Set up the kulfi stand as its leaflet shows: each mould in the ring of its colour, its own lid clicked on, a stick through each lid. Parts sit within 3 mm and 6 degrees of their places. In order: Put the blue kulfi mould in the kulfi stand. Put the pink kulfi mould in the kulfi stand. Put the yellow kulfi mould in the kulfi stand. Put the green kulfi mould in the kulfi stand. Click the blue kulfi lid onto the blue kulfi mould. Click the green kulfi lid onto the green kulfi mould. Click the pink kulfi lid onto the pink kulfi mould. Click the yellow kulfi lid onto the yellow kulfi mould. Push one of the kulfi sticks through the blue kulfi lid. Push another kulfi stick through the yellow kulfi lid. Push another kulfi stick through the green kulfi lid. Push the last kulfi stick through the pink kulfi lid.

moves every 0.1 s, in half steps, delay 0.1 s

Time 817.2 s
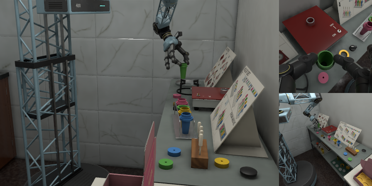C515 R564575688543569442421499439035t500471676i530599675m500528678r470599675e534462635

R479504386500508500500
R480502383498508501500e475484410
R480502383498506501500
R479504384501506502500
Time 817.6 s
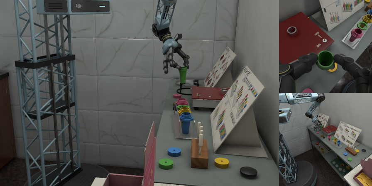C515 R560576664540569440418498443035t500471676i530599675m500528678r470599675e530458616

R479504384500506500500
R480504383498506501500e462482419
R481504385498506501500
R481502385500506500500
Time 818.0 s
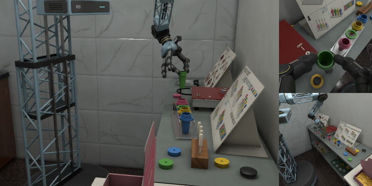C515 R556577640538569438416498446035t500471676i530599675m500528678r470599675e522453598

R480502388500506500500
R481504398
R486502418e461484445
R489500443500502500500
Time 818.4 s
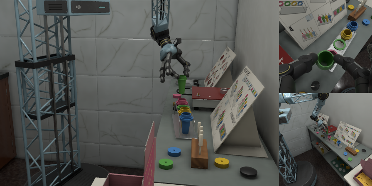C515 R552577618536569437414498449035t500471676i530599675m500528678r470599675e513448583

R493500466
hold
hold
hold
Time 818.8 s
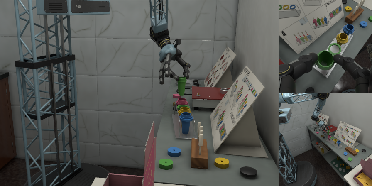C515 R551577612535569437414498450035t500471676i530599675m500528678r470599675e509446577

R500500500
R499500489
R501500473
R498500450
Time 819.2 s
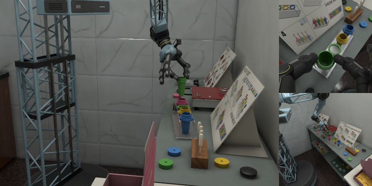C515 R551577611535569437414498450035t500471676i530599675m500528678r470599675e509446577

R497502428
R497510419
R500522420
R499542436e477522471
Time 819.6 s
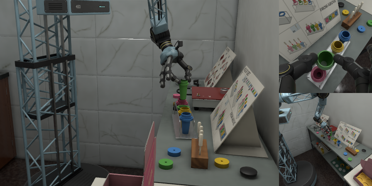C515 R551579597535569437413498450035t500471676i530599675m500528678r470599675e503443570

R498564463e491550482
R498578486e505570496
R499580498
R500566500
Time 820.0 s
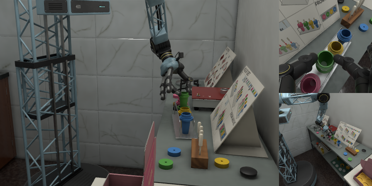C515 R551592589535569437413498450035t500471676i530599675m500528678r470599675e501452566

R500550500
R500534500
R499524503
R499514503
